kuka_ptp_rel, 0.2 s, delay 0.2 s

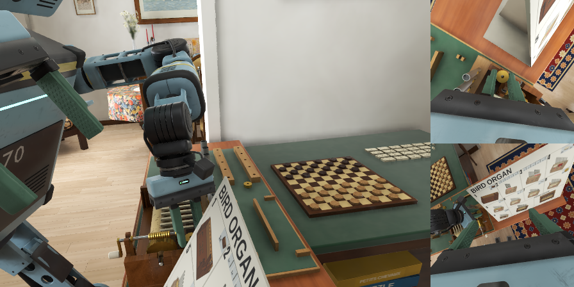R joints 131 73 -65 134 -82 95 -118, 402 -294 365, 49 11 -86, 3 -99 -11, 110. L joints 124 3 -107 92 -91 59 31, 470 -103 117, 14 -24 -96, -86 -51 0, 24. Torso joints 411. Base. Camera 561 -511 453, -8 93 -36, 100 7 -5

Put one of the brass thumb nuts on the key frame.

R: PTP_REL {A1 -0.02, A2 0.07, A3 0.00, A4 0.01, A5 0.00, A6 -0.03, A7 -0.05}
L: PTP_REL {A1 1.71, A2 -0.94, A3 -1.68, A4 2.12, A5 -3.75, A6 -0.57, A7 18.91}
L: GRIP(39.2)
